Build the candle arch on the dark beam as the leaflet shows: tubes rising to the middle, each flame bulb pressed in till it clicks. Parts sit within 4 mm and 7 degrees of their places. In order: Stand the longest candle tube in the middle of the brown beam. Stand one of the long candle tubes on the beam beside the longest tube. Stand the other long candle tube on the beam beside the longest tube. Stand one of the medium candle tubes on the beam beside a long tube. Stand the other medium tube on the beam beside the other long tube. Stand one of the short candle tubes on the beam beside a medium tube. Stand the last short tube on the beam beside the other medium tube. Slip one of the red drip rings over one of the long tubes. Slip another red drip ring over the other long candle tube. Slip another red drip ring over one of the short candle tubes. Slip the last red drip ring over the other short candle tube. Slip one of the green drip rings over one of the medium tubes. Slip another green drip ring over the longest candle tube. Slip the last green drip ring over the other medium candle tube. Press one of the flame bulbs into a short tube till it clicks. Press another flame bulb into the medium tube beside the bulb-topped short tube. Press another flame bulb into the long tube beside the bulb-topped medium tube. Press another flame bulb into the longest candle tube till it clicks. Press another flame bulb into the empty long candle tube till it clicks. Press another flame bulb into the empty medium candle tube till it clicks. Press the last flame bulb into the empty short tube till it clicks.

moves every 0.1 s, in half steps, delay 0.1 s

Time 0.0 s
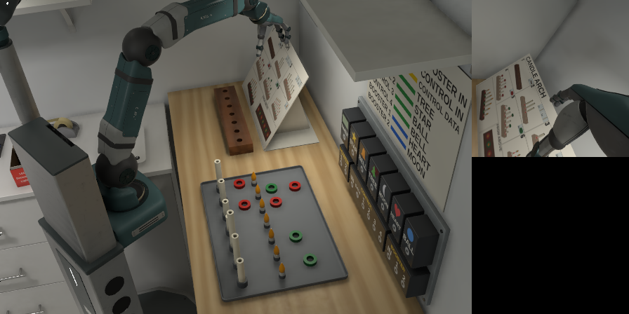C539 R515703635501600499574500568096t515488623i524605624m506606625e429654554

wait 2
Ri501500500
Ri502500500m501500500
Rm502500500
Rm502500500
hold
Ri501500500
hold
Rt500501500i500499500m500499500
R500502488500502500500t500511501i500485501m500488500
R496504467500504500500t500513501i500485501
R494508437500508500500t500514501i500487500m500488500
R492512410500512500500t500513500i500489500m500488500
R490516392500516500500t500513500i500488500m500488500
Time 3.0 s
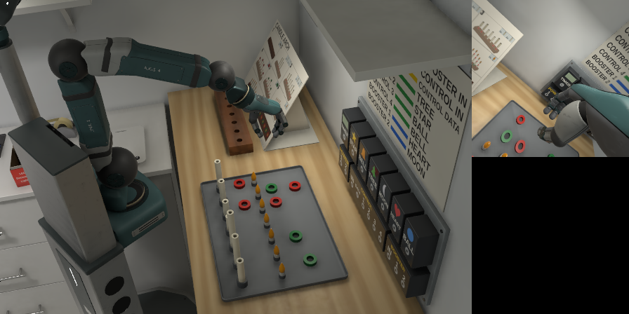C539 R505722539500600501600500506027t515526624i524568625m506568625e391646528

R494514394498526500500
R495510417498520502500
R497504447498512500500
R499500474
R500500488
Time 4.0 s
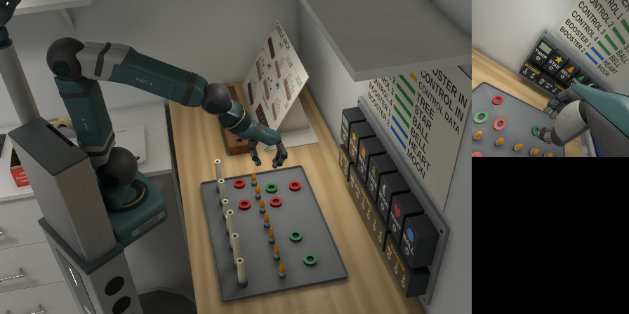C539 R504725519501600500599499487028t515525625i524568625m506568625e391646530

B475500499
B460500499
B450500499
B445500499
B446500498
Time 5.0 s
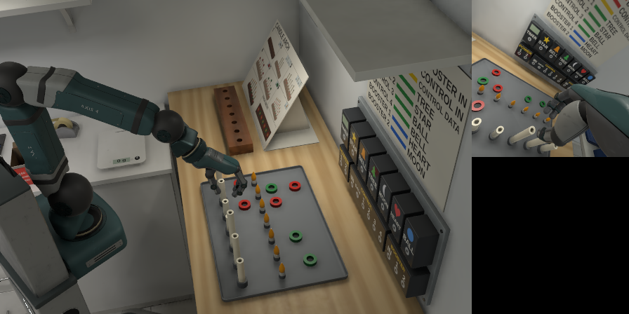C539 R477725493501600500599499487028t515525625i524568625m506568625e364646505

R502500500
hold
hold
hold
R502506498
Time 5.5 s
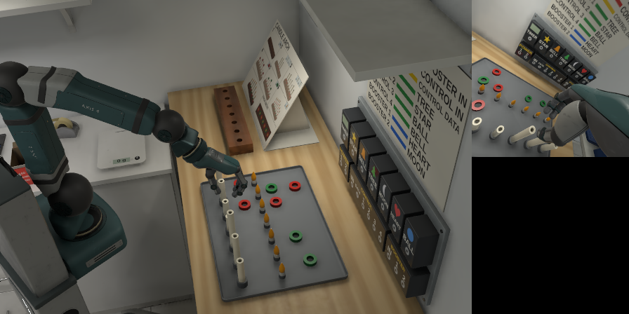C539 R477725494500600500599500487028t515525625i524568625m506568625e365646505

R503516494500502500500
R505538493
R505554493500502500500
R505554493500502500500
R503538494
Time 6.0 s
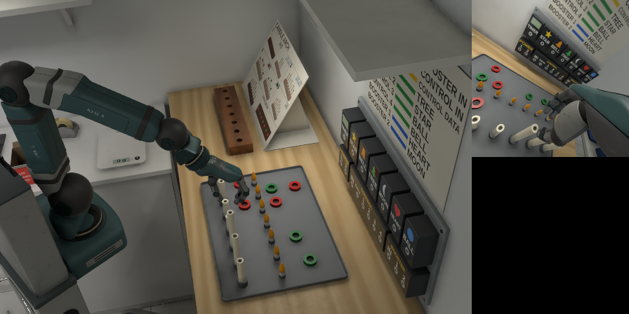C539 R478733492500600500599500485028t515525625i524568625m506568625e370645505

R500522498
hold
hold
hold
R500520498
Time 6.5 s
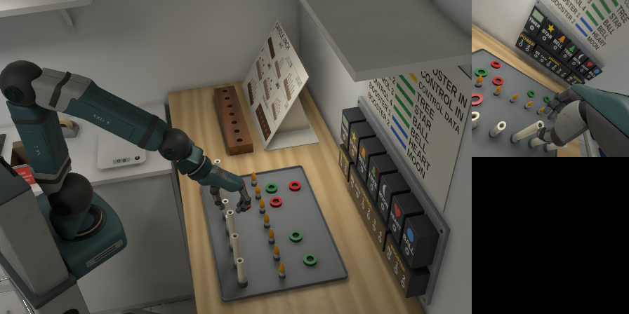C539 R479737492500600500599500485028t515525625i524568625m506568625e372645505

R498544498t500502499i500501500
R498572498t500503499i499500500
R500582498t500506500i500496500m500496500
R500576500t500510500i500489500m500489500
R500558500t500506500i500491500m500492500
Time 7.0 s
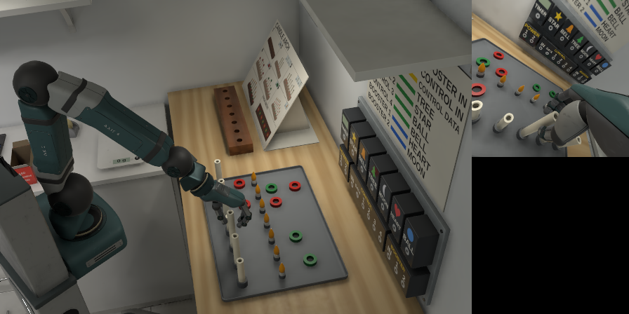C539 R479754492500600500599500485018t515531624i524564625m506564625e382646503

R500532500t500501500i499500500m500499500
Ri500502500
Rt501500500i500502500m500502500
Rt501502500i500499500m500499500
R500496500
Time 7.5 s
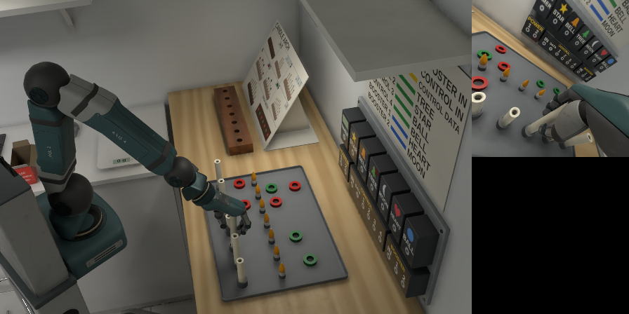C539 R479758492500600500599500485015t515533624i524563625m506563625e385646502

R500482500t500504500i500495500m500495500
R500466502t499500500i500499500m500495500
R503460510500498500500t500502499m500500499
R507464525500494500500t500502499m500502499
R513468556500484500500
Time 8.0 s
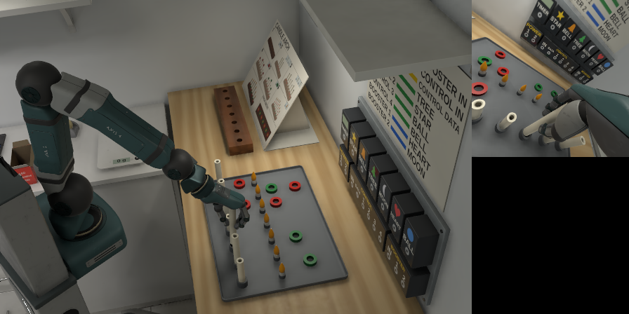C539 R479751494500600500599500487013t515533624i524562626m506561625e380645503

R513472586500476500500
R511476606500472500500i500499499
R510480614502472500500m500499500
R506484618502470500500
R503486621502470500500
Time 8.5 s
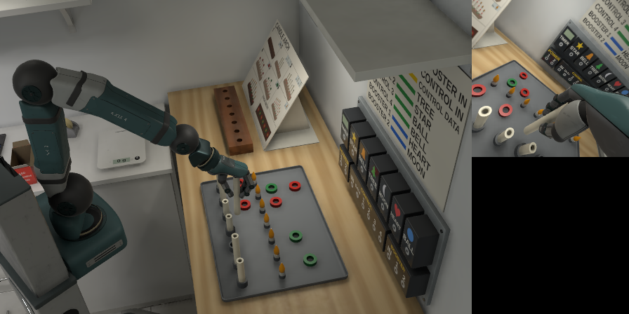C539 R482745519500600499599500511013t515534624i524562625m506561625e379645505

R499488621502470500500
R499488623502472500500
R497490623502472500500t501501500
R495492624502472500500
R493492622502474500500
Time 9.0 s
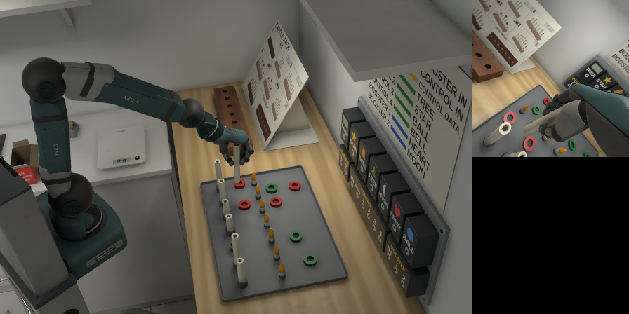C539 R482742548500600499593500536013t515534624i524562625m506561625e385646508

R493492622502474500500
R491494622502474500500
R491494622502476500500
R489496622502478500500
R489496622502478500500
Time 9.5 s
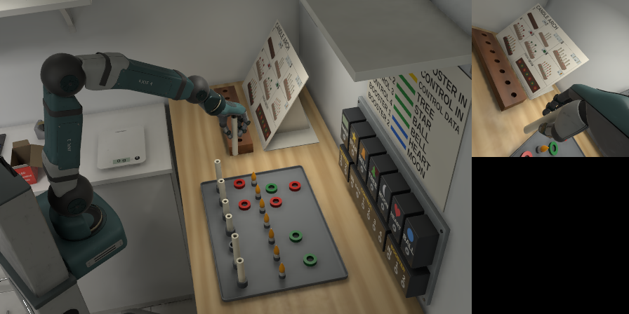C539 R481740578500600499583501555013t516534624i524562625m506561625e393648516

R489498622502478500500
R487498619502480500500
R487500619502482500500
R487502619502482500500
R487504619502482498500
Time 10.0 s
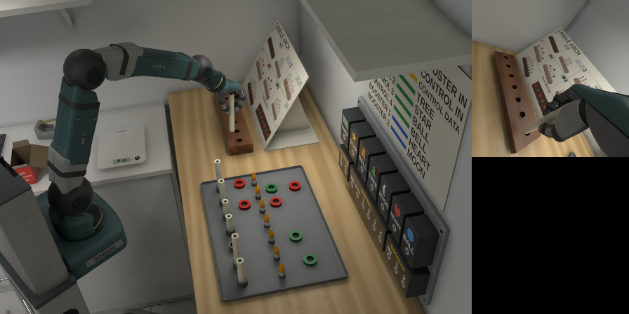C539 R479740608499600499572501569013t516534624i524562625m506561625e401654529

R485506619502484498500
R488512615502484500500
R489518605502486500500
R492524580502490500500
R494524550
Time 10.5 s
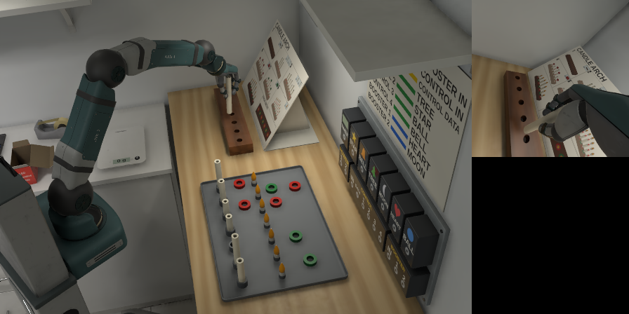C539 R476743635500600499563501578013t516534624i524562625m506561625e408663545

R495516522t500502499
R497506508
hold
hold
R507508509
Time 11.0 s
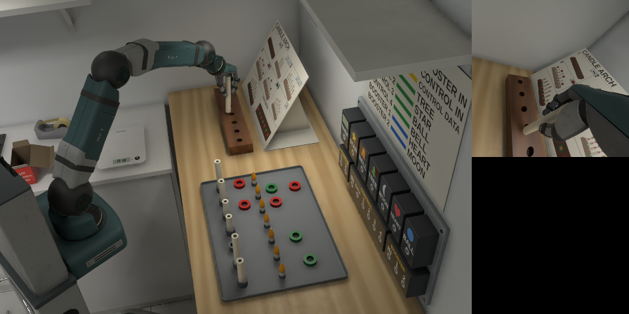C539 R476745638500600500562500578013t516534624i524562625m506561625e409665547

R514516516
R514524514
R507526505
R500522500500498498500
R494520499
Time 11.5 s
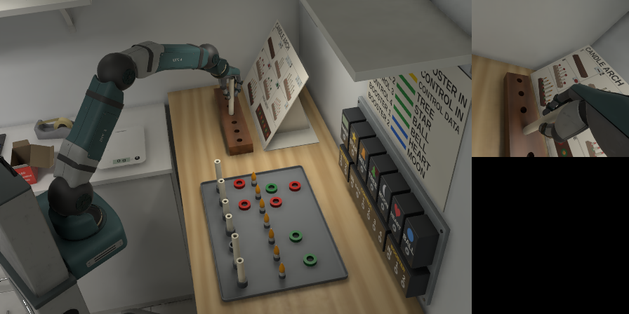C539 R478751640500600500562500578013t516534624i524562625m506561625e411669550

R496514501
R498506500
hold
hold
R500510500
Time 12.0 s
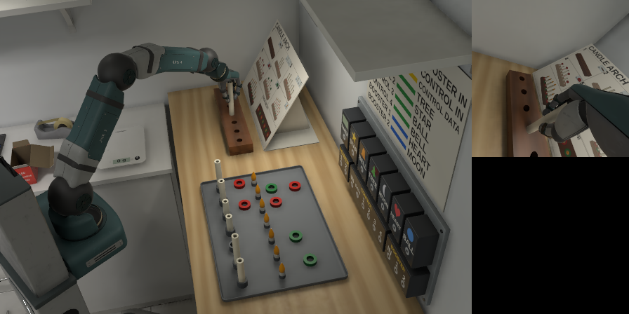C539 R477752640500600500562500579013t516534624i524562625m506561625e411669550

R500522500t500501500
R500518500
Rt500499500i500501500m500501500
Rt500497500i500503500m500503500
hold
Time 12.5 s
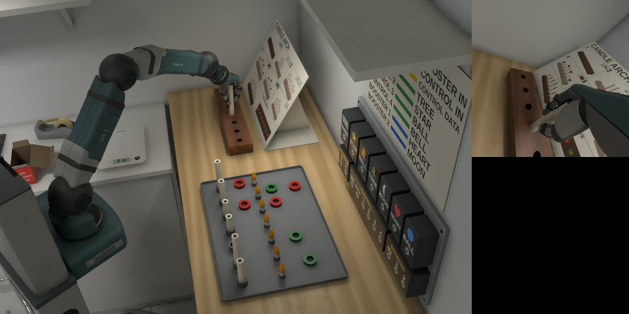C539 R477755640500600500562500579015t515533624i524563625m506562625e412670551

Ri500501500
R500496500t500495500i500503500m500505500
R500480500t500495500i500503500
R500460500
R500432500
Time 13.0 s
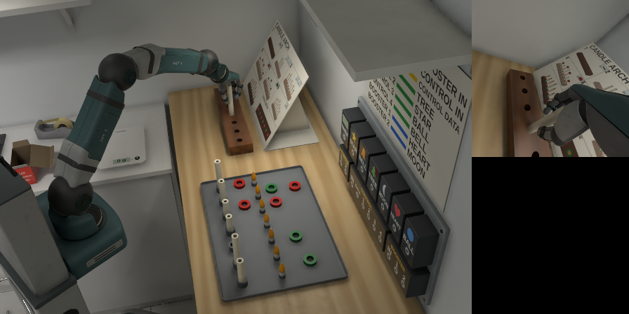C539 R477751640500600500562500579026t515527624i524567625m506568625e411668550

R500416498t500499500
R500426496
R499448488500502500500
R501466462500504502500
R502474432498508502500
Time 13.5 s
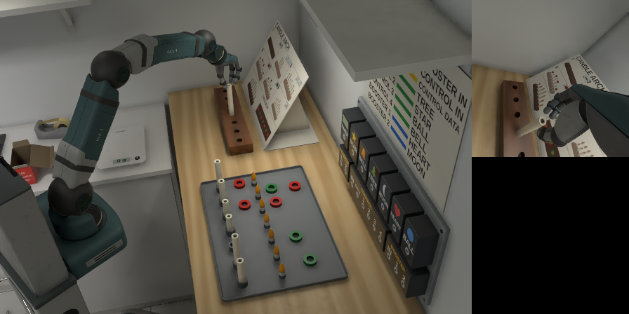C539 R477735637500600500563500578027t515526624i524568625m506568625e408663545

R503480408498510502500
R503486396498512502500
R504490390498514502500
R504494388498516504500
R506498388498516504500
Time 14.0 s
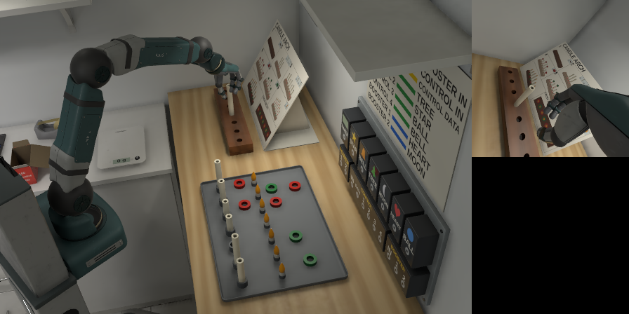C539 R478732610499600499572502570027t515526624i524568625m506568625e400653529

R506500386496516503500
R506500384496518503500
R508500384498520502500
R508500386498520502500
R506502384496520503500
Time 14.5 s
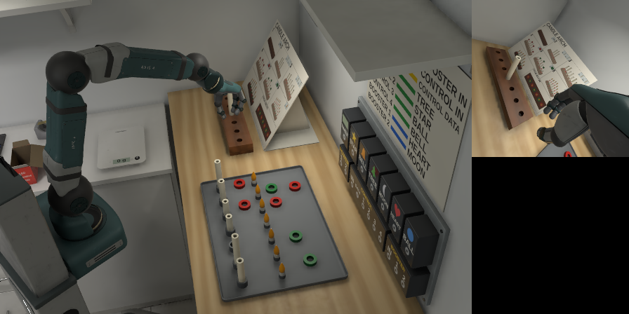C539 R478732579496600498583504555027t515526624i524568625m506568625e391647515

R506504384496522503500
R508504384498522504500
R509504382498524504500
R507504382498526504500
R507506382498526504500
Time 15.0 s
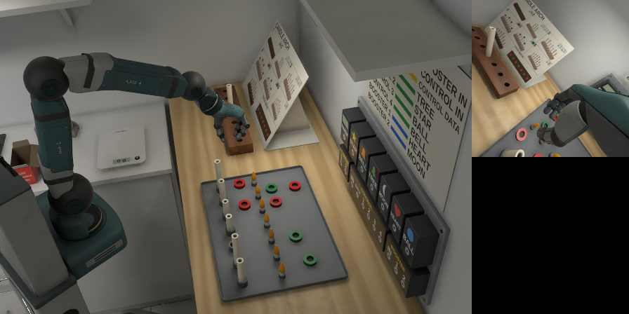C539 R479733553493600498592507538027t515526624i524568625m506568625e382646507

R507506380498526502500
R509506380498528502500
R507508380498528504500
R507508380498528504500
R507508380498530504500
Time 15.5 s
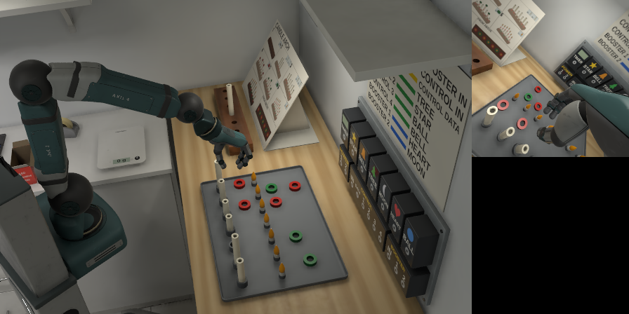C539 R480735524490599499598510514027t515526624i524568625m506568625e377645504

R507510378498530504500
R505512378498530502500
R505514378498530502500
R503516379500530502500
R505520382500528504500
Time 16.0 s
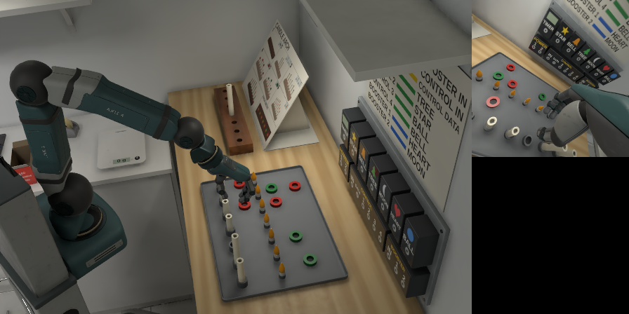C539 R481738492487599503598513484027t515526624i524568625m506568625e379645504

R504522388500526502500
R503524414498518502500
R501524444498512500500
R500516470
hold
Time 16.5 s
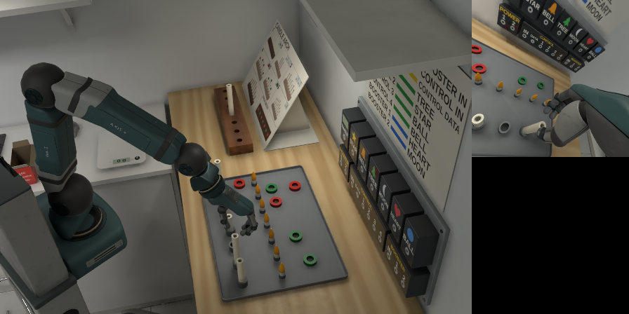C539 R482743477487599504595514472027t515526624i524568625m506568625e385646501

hold
hold
hold
hold
R498522498
R498548498i500501500
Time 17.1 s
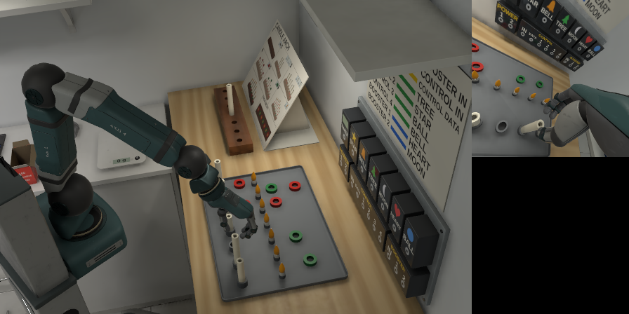C539 R481745477487599504595514472027t515526624i524568625m506568625e385646501

R500572498t500501500i499500500
R500584500t500504500i500496500m500496500
R500576500t500511500i500489500m500489500
R500558500t500505500i500494500m500494500
R498532500t500501500i499500500m500500499
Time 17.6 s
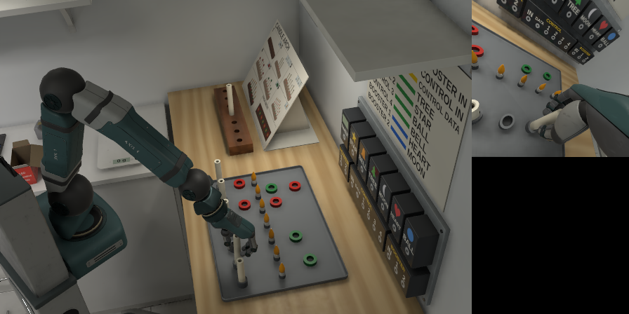C539 R481764477487599504595514472014t515532624i524561625m506561625e397648498

Rt500500499m500502500
R500502500t500502500i500499500m500499500
Ri500498500m500498500
Rt500503500i500496500m500496500
Rt500499500i501500500m500496500
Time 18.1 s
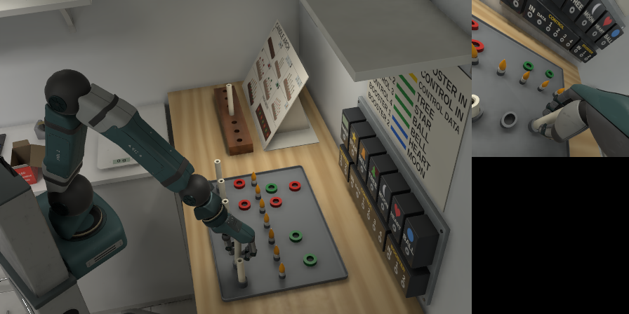C539 R481765477487599504595514472013t515533624i524562626m506561625e398649497

R500496500t500501500i500499500m500501500
R500480500t500502500
R500460502t500504500m500501500
R499442512500498500500t500503499
R495434528500494500500i500498499m500499500
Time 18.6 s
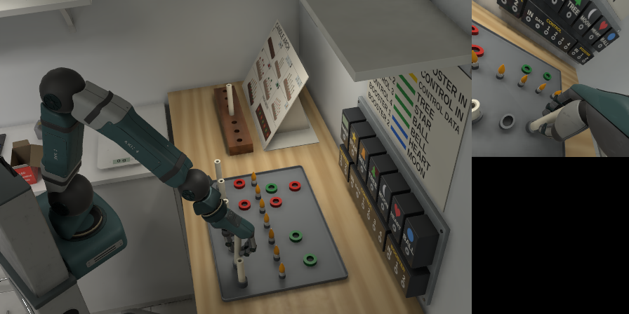C539 R481757478487599504595513473013t515533625i524562626m506561625e392647499

R489432553500488502500
R484436579500480502500
R480446596500476500500
R477456604500474500500
R476462610502472502500
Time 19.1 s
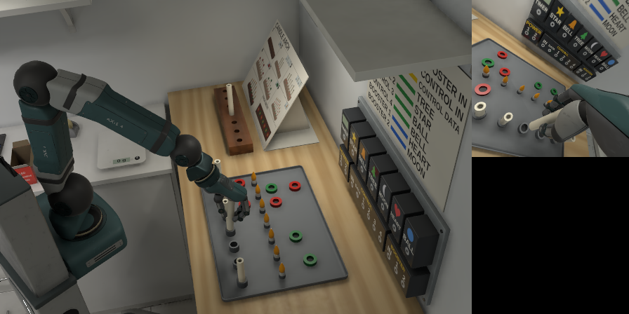C539 R477742497487599501599513490013t515533624i524561625m506561625e377645504

R478466612502470502500
R478470614502470500500
R477472618502468500500
R477476618502468500500
R477478620502468500500
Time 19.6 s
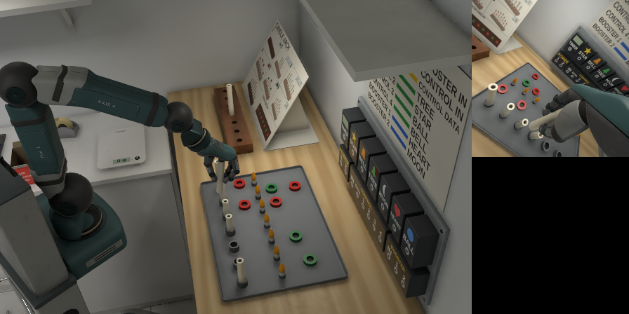C539 R471734524487599497598513517013t515533624i524561625m506561625e369645503

R477482622502468502500
R477482622502468500500
R477484622502468500500
R477484622502470500500
R479488622502470500500
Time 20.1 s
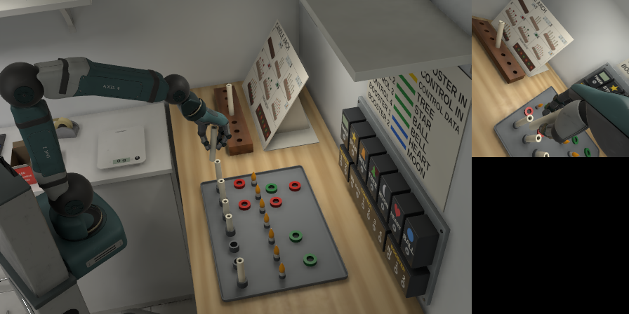C539 R466729553488599493589514544013t515533624i524561625m506561625e373645503

R481490623502472500500
R483492623502474500500
R483492623502474500500
R485494621500476500500
R487496621502478500500
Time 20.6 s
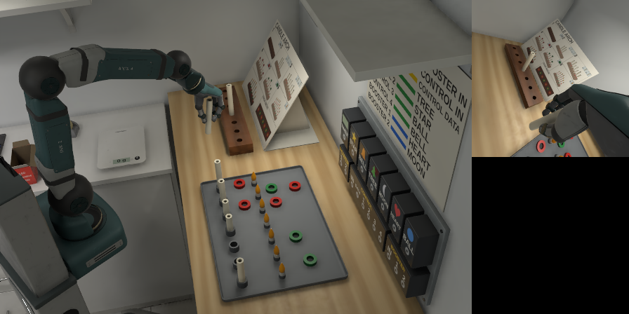C539 R462727582490599490575514564013t515533624i524561625m506561625e383646511

R491500622502480500500
R493504622502482500500
R497506621502484500500
R499510619502484500500
R506514616502486500500
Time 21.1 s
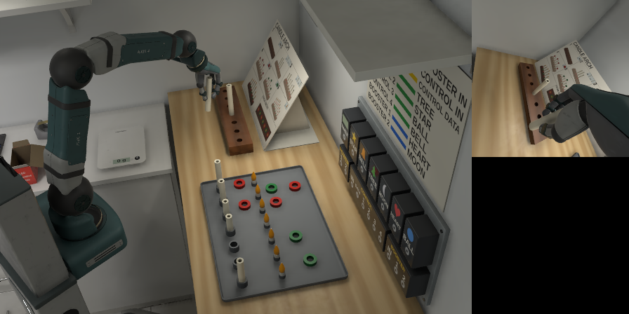C539 R462727615491599489563515576013t515533624i524561625m506561625e395651528

R512518616502488500500
R516524613502490500500
R523532610502492500500
R532542603502494498500
R537552595
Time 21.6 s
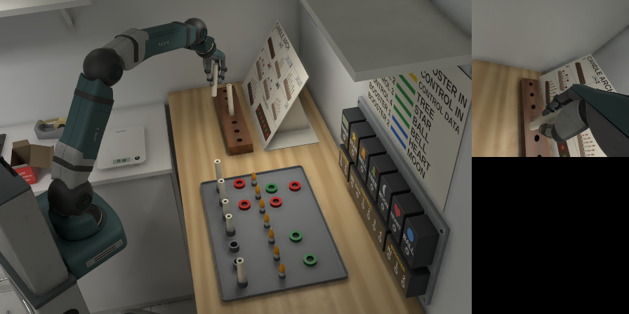C539 R469735642492599488557515581013t515533624i524561625m506561625e407666549

R541566578
R539574559
R530568536
R516556518
R507532505
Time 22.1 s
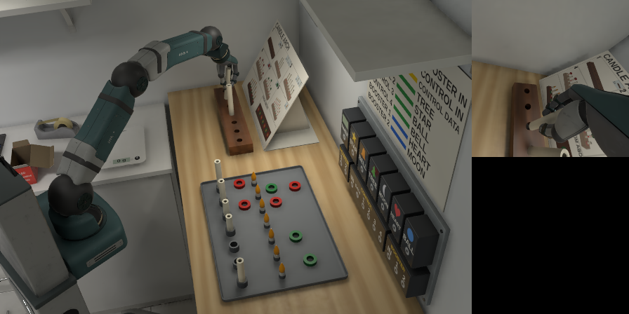C539 R476750653492599488557514581013t515533624i524561625m506561625e415683562

hold
hold
hold
R502512502
R504522502
R504528502
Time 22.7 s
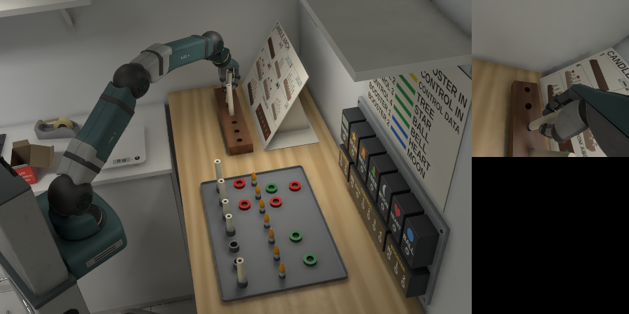C539 R476753654492599489557514581013t515533624i524561625m506561625e416684563

R500524500
R497522496
R493518495
R494510497
R496504498
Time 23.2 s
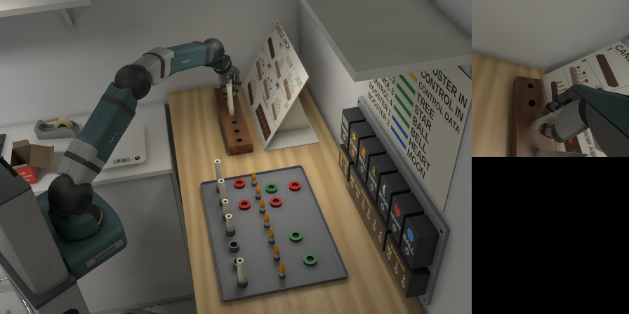C539 R476758653492599489557514581013t515533624i524561625m506561625e416684563

hold
hold
R500512500
R500522500t501502500
R500518500t500501500i500499500
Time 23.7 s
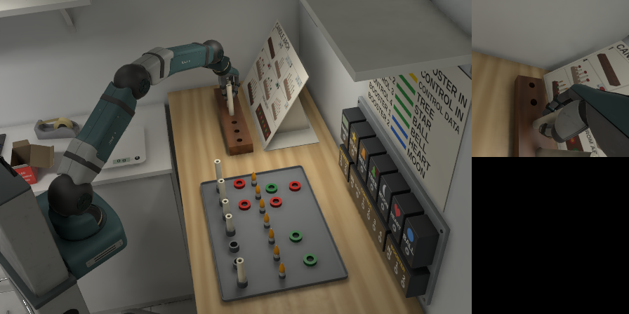C539 R475761653492599489557513581013t515533624i524561625m506561625e416685563

Rt500499500i500501500m500501500
R500500500t500497500i500503500m500504500
Ri500503500
hold
Rt500498500
